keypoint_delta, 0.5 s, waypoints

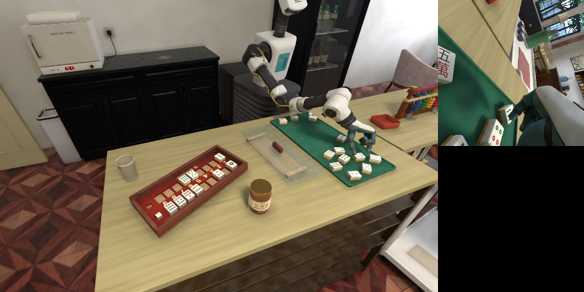R 569 562 706, 15 88 -45, 99 -9 14, 27, tips 15 17 124, 15 76 126, 6 43 74, -10 40 66, -22 39 60. Base. Camera 611, -2 60 80, 100 3 0

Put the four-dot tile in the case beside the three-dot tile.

R500505495494503507503502508t500498500i500502500m499500499r500500500l500500500 B500500500
